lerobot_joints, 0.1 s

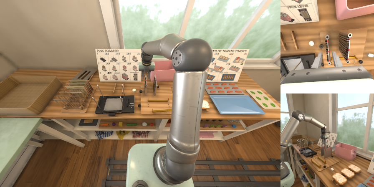R joints 1 29 17 88 -9 65 18, 581 104 995, 0 0 -100, 0 -100 0, 34. Torso joints 473. Base. Camera 9 150 1480, 64 0 -77, 0 -100 0
{"j1.pos": 1.3, "j2.pos": 28.8, "j3.pos": 17.1, "j4.pos": 88.0, "j5.pos": -9.1, "j6.pos": 64.8, "j7.pos": 17.8, "grip.pos": 31, "t1.pos": 473.3, "forward.pos": 0.0, "left.pos": 0.0, "turn_left.pos": 0.0}

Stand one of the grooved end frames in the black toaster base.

{"j1.pos": 1.3, "j2.pos": 29.1, "j3.pos": 17.0, "j4.pos": 88.6, "j5.pos": -9.2, "j6.pos": 63.8, "j7.pos": 17.8, "grip.pos": 31, "t1.pos": 473.2, "forward.pos": 0.0, "left.pos": 0.0, "turn_left.pos": 0.0}
